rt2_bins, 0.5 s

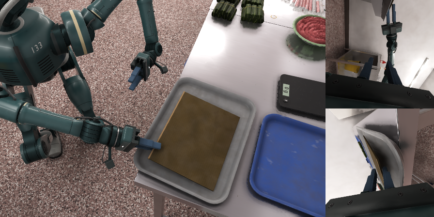R 584 311 39, 44 82 -36, -30 -25 -92, 17. L 293 339 24, 68 -73 2, -2 0 100, 35. Camera 943 154 833, -51 25 -83, 42 91 2

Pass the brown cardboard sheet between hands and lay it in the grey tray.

0 122 115 131 117 142 129 216 128 128 128 128 128 128 173
